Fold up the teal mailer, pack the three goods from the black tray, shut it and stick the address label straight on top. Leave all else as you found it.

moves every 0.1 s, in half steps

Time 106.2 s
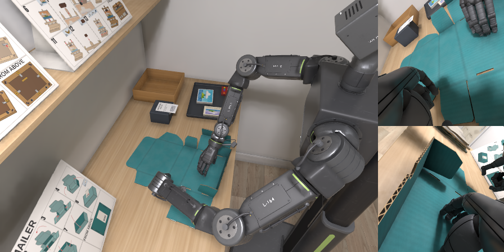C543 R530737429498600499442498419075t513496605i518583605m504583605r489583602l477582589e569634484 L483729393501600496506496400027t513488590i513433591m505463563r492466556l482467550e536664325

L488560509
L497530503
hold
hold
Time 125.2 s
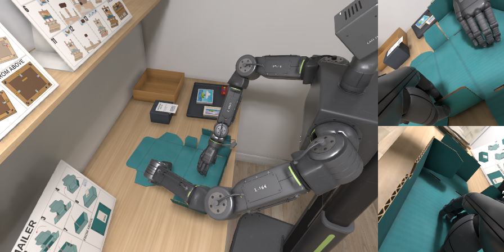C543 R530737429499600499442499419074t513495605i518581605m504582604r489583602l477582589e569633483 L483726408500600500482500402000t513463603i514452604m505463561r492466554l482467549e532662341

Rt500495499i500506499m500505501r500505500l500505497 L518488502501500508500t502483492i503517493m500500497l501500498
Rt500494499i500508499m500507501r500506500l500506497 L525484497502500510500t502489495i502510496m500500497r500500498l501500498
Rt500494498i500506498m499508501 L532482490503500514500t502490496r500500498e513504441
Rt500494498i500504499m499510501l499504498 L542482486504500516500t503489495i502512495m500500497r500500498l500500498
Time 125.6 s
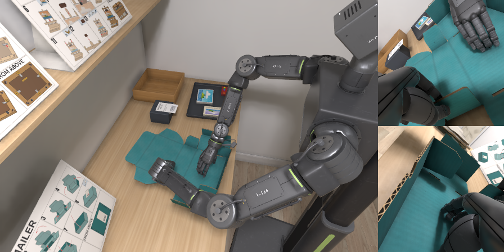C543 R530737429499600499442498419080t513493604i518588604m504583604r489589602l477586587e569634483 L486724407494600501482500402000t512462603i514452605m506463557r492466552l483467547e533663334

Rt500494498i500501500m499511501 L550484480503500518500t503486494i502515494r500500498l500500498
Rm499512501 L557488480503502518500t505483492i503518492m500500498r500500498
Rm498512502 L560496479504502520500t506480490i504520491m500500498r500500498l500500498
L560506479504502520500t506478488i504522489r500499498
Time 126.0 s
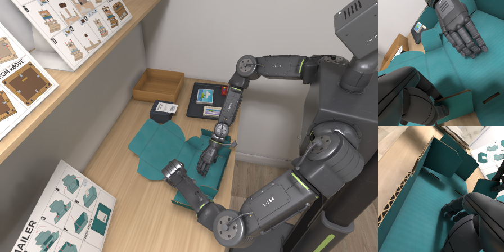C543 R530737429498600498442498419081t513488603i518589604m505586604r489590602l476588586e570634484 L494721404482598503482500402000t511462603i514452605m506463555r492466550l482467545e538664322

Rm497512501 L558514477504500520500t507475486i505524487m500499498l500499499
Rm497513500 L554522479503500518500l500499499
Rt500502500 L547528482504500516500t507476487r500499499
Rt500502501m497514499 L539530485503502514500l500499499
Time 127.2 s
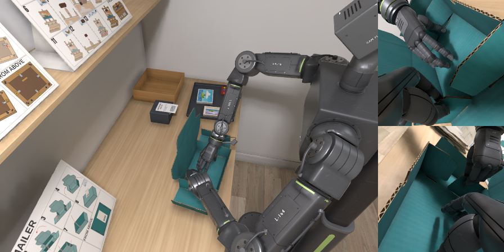C543 R530731429499600500442499419081t513491603i518589604m501598604r489590602l476588586e567626484 L508727400463593508481501402000t512462603i514453604m506462553r491464547l482465543e549667310

R511368517493502505500t500499500m502492501
R516372537487504510500
R524386555478508515500
R529410570469510521500 Lt508476486
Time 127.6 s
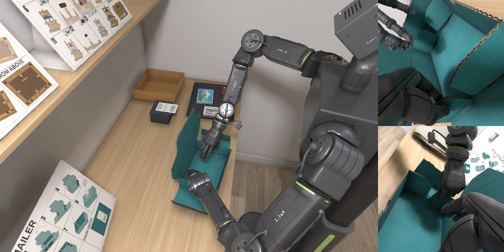C543 R532709434494600494440492420081t513490603i518589604m503590605r489590602l476588586e575610495 L508727399463593508481501402000t512462603i514453604m506462553r491464547l482465543e549667310

R534432581463512525500
R536452591462512528500
R536470604465514531500
R536486615469514531500
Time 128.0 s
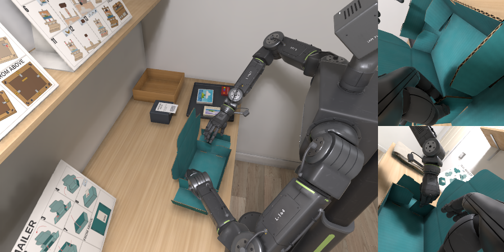C543 R537699446478594473439465429081t513490603i518589604m503590605r489590602l476588586e607625514 L508727400463593507481501402000t513462603i514452604m506462553r491464547l482465543e549667310

R537498623471514531500
R537508629469514531500
R536518630468516534500
R532532631469516536500
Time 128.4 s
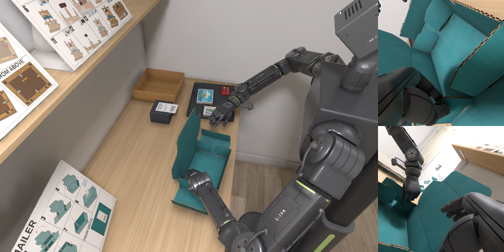C543 R542699466460582460442443442081t513490603i518589604m503590605r489590602l476588586e634641513 L508727400463593507481501402000t513462603i514452604m506462553r491464547l482465543e549667310

R528552620471516535500
R520580595475514529500
R512604560481512522500
R503620518
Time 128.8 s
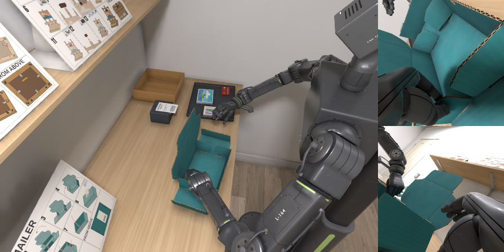C543 R545711483443567451450425457081t513490603i518589604m503590605r489590602l476588586e636653507 L508727400463593507481500402000t513462603i514452604m506462553r491464547l482465543e549667310

R498612490
R496574484
R498536490
hold
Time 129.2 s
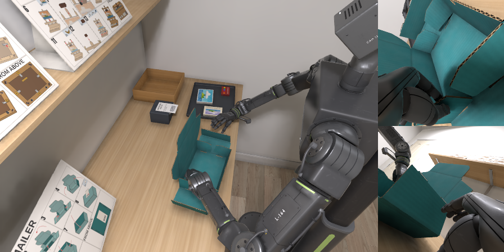C543 R545725482441564451451423459081t513490603i518589604m503590605r489590602l476588586e630664499 L508727400463593507481501402000t513462603i514452604m506462553r491464547l482465543e549667310

hold
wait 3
R501498497
hold
hold
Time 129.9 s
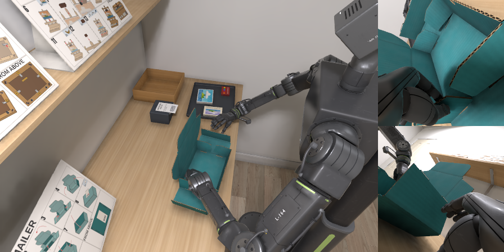C543 R545725482441565451450424459081t513490603i518589604m503590605r489590602l476588586e630664499 L508727400463593507481501402000t513462603i514452604m506462553r491464547l482465543e549667310

hold
R489504472t500504501i500496501m500495500r500495500l500497502
R479508446500498500500t500509501i500490501m500490500r500490500l501493504
R475508430t500512501i500488501m500488500r500488500l501491504
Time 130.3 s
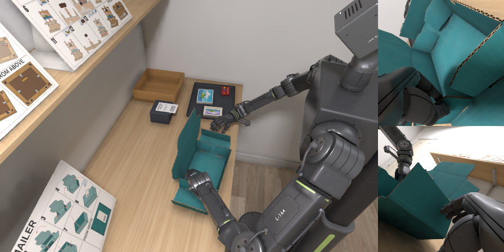C543 R543726477441565451451424458075t513496605i518582606m503583605r489583602l477584588e630665498 L508727400463593507481500402000t513462603i514452604m506462553r491464547l482465543e549667310

R478506433t499513500i500488500m500488500r500488500l501490504
R484498442t499511500i500489500m500488500r500488500l500491503 Lt508476486
R487492449t500512500i500488500m500488500r500488500l500490502
R490486457t500513500i500488500m500488500r500488500l500488501
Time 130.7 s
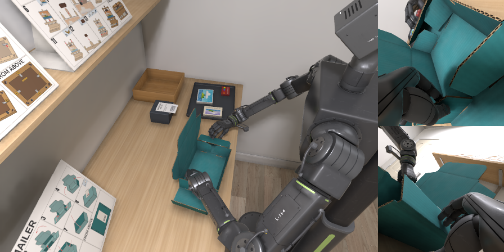C543 R539726467441565451451424458047t513510605i517570605m503569605r489568602l477571592e629667497 L508727400463593507481500402000t513462603i514452604m506462553r491464547l482465543e549667310

R491484461i500489500m500493500r500495500l500489500
R493486460t500505500i500499500m501500500l500498500
R492488458
R491490461504498499500t501506499i501496500m500496500r500499500l500501500
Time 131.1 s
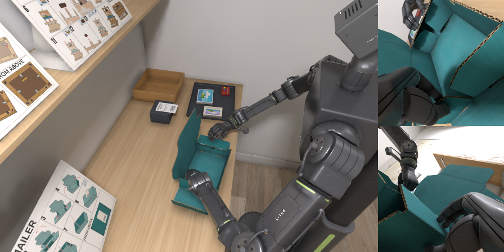C543 R538724460441565451451424458038t513517605i517567605m504567605r489565602l477566592e630667496 L508727400463593507481500402000t513462603i514452604m506462553r491464547l482465543e549667310

R490488463508498499500r500494500l500494500
R493484466510498498500
R495484470511500500500t501506499i500495499m500495499r500494500l500494500
R497486475511502500500t501507499r500496500
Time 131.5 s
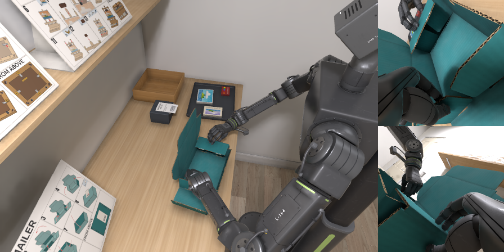C543 R536721455442568455450427454031t512519604i518562605m503562605r489559602l477560592e631666497 L508727400463593507481500402000t513462603i514452604m506462553r491464547l482465543e549667310

R499488481510502503500l500498500
R499490486510502503500t502508499
R499492487510502503500m500497500l500498500
R500496489508502503500i499497500r500499500
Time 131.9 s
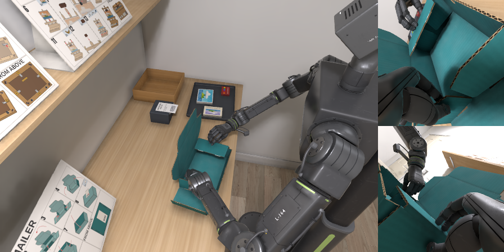C543 R536720453441570460450429450026t512522604i518561605m503560605r489557602l477558592e632666497 L508727400463593507481500402000t513462603i514452604m506462553r491464547l482465543e549667310

R503498490510502503500m500497500
R501500491519500499500t502505499i500497500r500499500l500498500
R496502491531498492500t502504499m500498500
R492504490539498489500t501503500l500498500 Lt508477487
